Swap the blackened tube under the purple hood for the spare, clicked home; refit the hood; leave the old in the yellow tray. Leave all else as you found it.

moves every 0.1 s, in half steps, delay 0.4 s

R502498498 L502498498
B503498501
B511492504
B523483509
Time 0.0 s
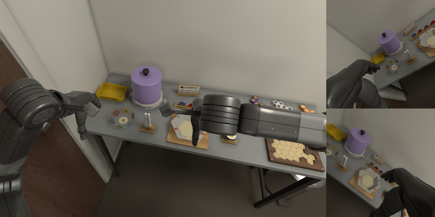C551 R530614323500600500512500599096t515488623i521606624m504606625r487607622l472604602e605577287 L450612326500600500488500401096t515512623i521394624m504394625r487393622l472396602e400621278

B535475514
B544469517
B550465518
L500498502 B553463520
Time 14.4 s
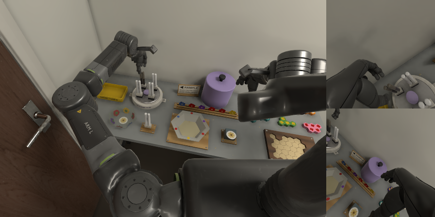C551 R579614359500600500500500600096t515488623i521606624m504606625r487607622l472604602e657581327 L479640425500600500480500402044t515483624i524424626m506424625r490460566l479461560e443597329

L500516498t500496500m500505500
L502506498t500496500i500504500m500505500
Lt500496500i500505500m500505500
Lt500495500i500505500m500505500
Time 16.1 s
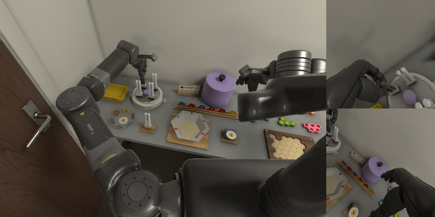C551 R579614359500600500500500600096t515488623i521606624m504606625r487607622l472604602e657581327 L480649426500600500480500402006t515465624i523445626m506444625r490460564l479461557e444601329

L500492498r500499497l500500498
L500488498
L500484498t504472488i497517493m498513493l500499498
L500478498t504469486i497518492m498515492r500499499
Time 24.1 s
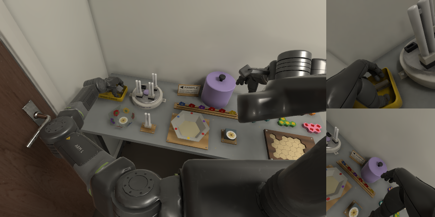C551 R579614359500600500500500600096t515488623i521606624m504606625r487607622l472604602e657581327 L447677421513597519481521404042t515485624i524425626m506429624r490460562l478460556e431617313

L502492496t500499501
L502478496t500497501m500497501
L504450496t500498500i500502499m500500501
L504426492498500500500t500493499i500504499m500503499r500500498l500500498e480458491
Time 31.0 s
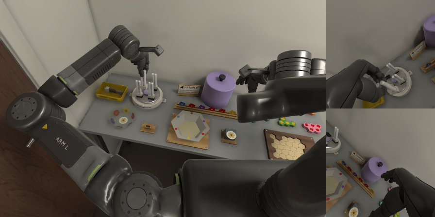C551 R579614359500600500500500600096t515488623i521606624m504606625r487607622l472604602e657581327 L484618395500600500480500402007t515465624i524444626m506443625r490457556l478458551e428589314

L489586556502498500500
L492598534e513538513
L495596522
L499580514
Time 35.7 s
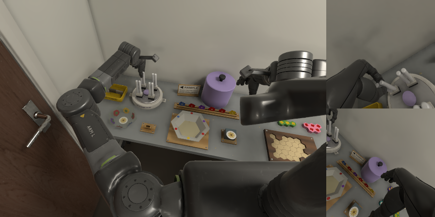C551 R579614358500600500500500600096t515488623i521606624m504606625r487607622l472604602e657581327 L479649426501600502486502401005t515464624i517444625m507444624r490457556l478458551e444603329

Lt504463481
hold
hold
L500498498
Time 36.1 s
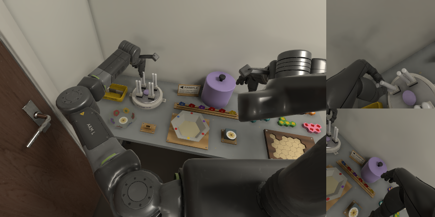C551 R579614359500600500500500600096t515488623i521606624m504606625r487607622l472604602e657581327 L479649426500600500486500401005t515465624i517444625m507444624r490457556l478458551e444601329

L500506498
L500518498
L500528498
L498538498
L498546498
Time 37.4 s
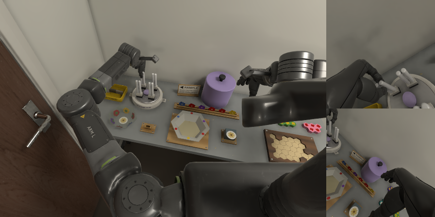C551 R579614358500600500500500600096t515488623i521606624m504606625r487607622l472604602e657581327 L480650426501600503486503401005t515466624i517446624m507445622r490457556l478458551e444603329

L498504496
L498492496
L500486496
L500484496
L500484496
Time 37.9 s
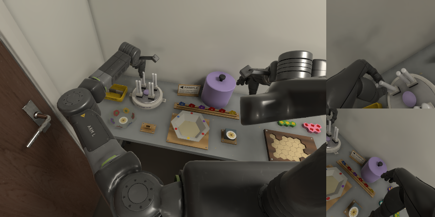C551 R579614359500600500500500600096t515488623i521606624m504606625r487607622l472604602e657581327 L480650426500600501486502401005t515466624i517446625m507445623r490457556l478458551e444603330

L500484496
hold
hold
L500486498t502480493i503511496m499508497
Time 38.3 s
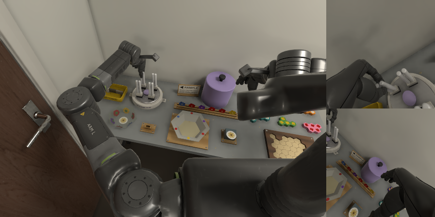C551 R579614360500600500500500600096t515488623i521606624m504606625r487607622l472604602e657581327 L479650426500600500486500401006t515466624i517445625m507445623r490457556l478458551e444602329

L500488498t500501500i500501500m500501500
Li499499500m500499500
L502488496t499501499i498499499m500499499
L502486496t500501499i499498499m500498499
L504474498t500503500i499498500m500498500
L510450496t500507500i501491500m500492500r500501502l500501501e504472506
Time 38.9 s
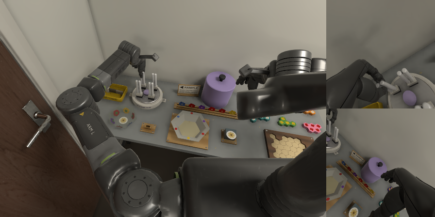C551 R579614359500600500500500600096t515488623i521606624m504606625r487607622l472604602e657580327 L479649426500600500486500401007t516466625i520444626m507444624r490457556l478458551e443602329

L522432495t500511500i502486500m500486501r500502506l501502505
L552430490t500514500i502485500m500483501r500501505l501501504
L585442490t500516500i502482500m500482501r500503504l501501506
L609462487500502500500t500514500i502484500m500486500r500502504
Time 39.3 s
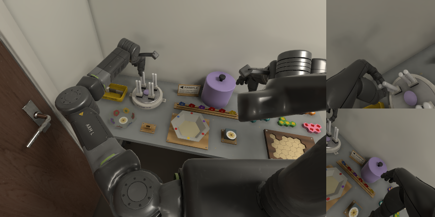C551 R579614359500600500500500600096t515488623i521606624m504606625r487607622l472604602e657580327 L479646426500600501486501401012t515469624i518442625m507441624r490457556l478458551e443601329

L617480487i503490500l501501504
L621492486500502500500m500497500l500500502e555488533
L619492485500504500500i502499500r500499501l500500501e561486533
L617492485r500499501e565488531
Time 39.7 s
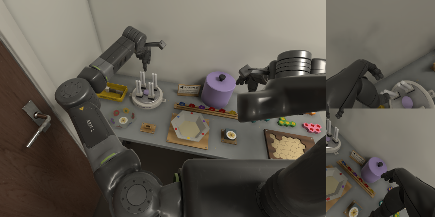C551 R579614359500600500500500600096t515488623i521606624m504606625r487607622l472604602e657580327 L488633425500600501486501401046t515484624i520424625m507422625r490459561l478460556e446594332

L619492485500502500500r500499501e573492529
L619496485500502500500e577494528
L617492487500502500500e581492524
L617494485500502500500e587492522
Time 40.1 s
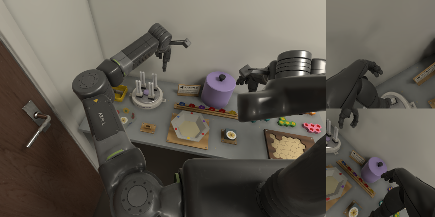C551 R579614359500600500500500600096t515488623i521606624m504606625r487607622l472604602e657581327 L512631422500600500485500401063t515493624i523414625m507414625r490461565l478461559e457592338

L619490485500502500500
L619492485500502500500
L617492485500502500500
L615496485500502500500
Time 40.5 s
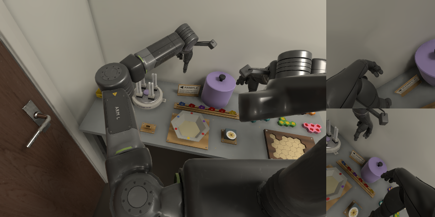C551 R579614359500600500500500600096t515488623i521606624m504606625r487607622l472604602e657581327 L536630420500600500483500401064t515493624i524414625m507414625r490460566l478461559e472590344

L609498487502504500500
L587508490e585498490
L560520491
L528526495
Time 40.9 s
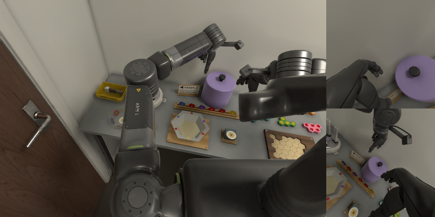C551 R579614359500600500500500600096t515488623i521606624m504606625r487607622l472604602e657581327 L560629418500600500482500402064t515493624i524414625m507414625r490460566l478461559e491589347

L512526497500500498500
L500514498
L498504498
hold
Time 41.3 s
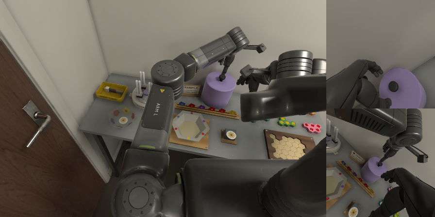C551 R580614359500600500500500600096t515488623i521606624m504606625r487607622l472604602e657581327 L578631416499600500480500402064t515493624i524414625m507414625r490460566l478461559e509589345

hold
hold
hold
L494498498
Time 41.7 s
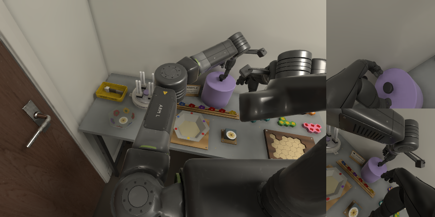C551 R579614359500600500500500600096t515488623i521606624m504606625r487607622l472604602e657581327 L580634416500600500480500402064t515493624i524414625m507414625r490460566l478461559e510591345

hold
hold
hold
L498510498t500496500i500503500m500503500
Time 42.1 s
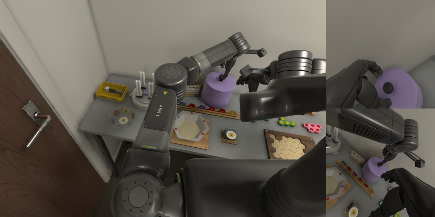C551 R579614359500600500500500600096t515488623i521606624m504606625r487607622l472604602e657581327 L580634416500600500480500402064t515493624i524414625m507414625r490460566l478461559e510591345

L496522498t500491500i500509500m500508500
L496532498t500487500i500513500m500512500
L496530500t500488500i500512500m500512500
L498522500t500490500i500512500m500512500
L498514498t500491500i500512500m500512500
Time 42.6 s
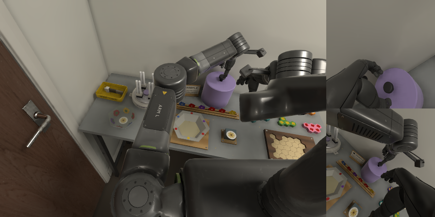C551 R579614359500600500500500600096t515488623i521606624m504606625r487607622l472604602e657581327 L580635416500600500480500402062t515492624i524415625m507415625r490460566l478461559e510591345

Lt500491500i500505500m500505500
Lt500503500i500502500m500505500
Lt501490497i499506498m499505498r500500499l500500499
Lt503476492i498513496m499511495r500500497l501500497
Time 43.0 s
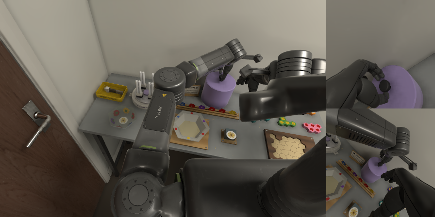C551 R579614359500600500500500600096t515488623i521606624m504606625r487607622l472604602e657581327 L579641416500600500480500402033t515478624i524430625m507429625r490460566l478461559e510595345

Lt504465486i497517494m499514493
Lt504467487r500500497l501499497
Lt504466487i497518494m499515494r500500497
Lt504467487l500500498
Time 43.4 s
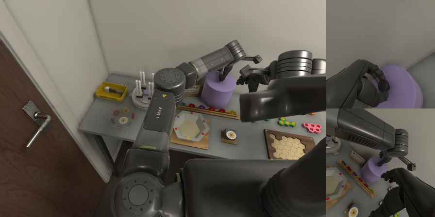C551 R579614359500600500500500600096t515488623i521606624m504606625r487607622l472604602e657581327 L579642416500600500480500402024t515475624i524436625m506436625r490460565l478461559e509595345

Lm500515493r500500497l500500498
hold
Lm500514493r500499497l500499498
L498490498t504468488m499514494l500499498
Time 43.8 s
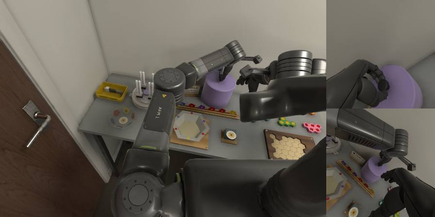C551 R579614359500600500500500600096t515488623i521606624m504606625r487607622l472604602e657581327 L579642416500600500480500402022t515473624i523436625m505437625r490460561l479460555e509595345

L498474498
L498448498t503469488i498517494m500513494r499499499l500499499
L498420496t503470489l500499499
L496398496t503471489r499499499e506446494
L490388498i497516494r500499499e506440492
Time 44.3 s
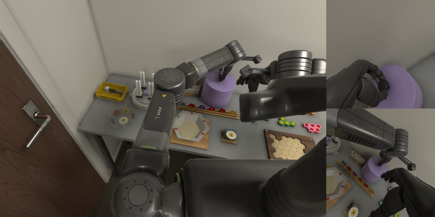C551 R579614359500600500500500600096t515488623i521606624m504606625r487607622l472604602e657581327 L579642416500600500480500402022t515473624i523436625m506437625r491459558l479459552e509595345

L474388497t503471490r500498499e492430494
L452396496e470436497
L426412499e442448501
L408434498e422466500
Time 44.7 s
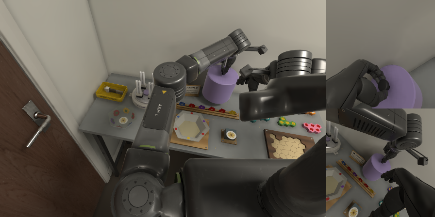C551 R579614359500600500500500600096t515488623i521606624m504606625r487607622l472604602e657581327 L579629416500600500480500402022t515473624i524436625m506437625r490458557l478458551e510589345

L396448497
L392460497
L392460497
L390462497
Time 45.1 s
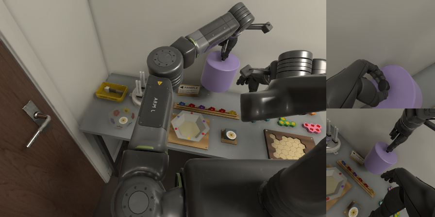C551 R580614359500600500500500600096t515488623i521606624m504606625r487607622l472604602e657581327 L571609416500600500480500402022t515474624i523436625m506437625r490457556l478458551e504576344

L390462497
L388464497
L390466497
L390472497
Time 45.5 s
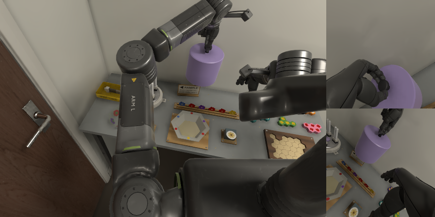C551 R579614359500600500500500600096t515488623i521606624m504606625r487607622l472604602e657580327 L553601416500600500480500402022t514474624i523436625m506437625r490457556l478458551e485573344

L388478497
L386484497m499512495
L386492497e435504469
L388500497
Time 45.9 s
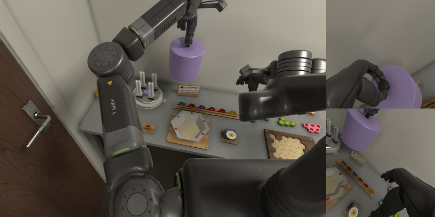C551 R579614359500600500500500600096t515488623i521606624m504606625r487607622l472604602e657580327 L528594416500600500480500402022t515474624i523436625m506437625r490457556l478458551e469573340

L394518497
L408544498
L434574497
L462596498
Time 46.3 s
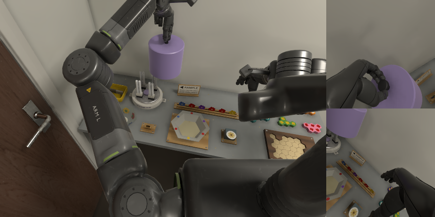C551 R579614359500600500500500600096t515488623i521606624m504606625r487607622l472604602e657581327 L506591415500600500480500402022t514474624i523436625m506437625r490457556l478458551e456574335

L486594497
L498582498e481534487
L502558498
L502540496
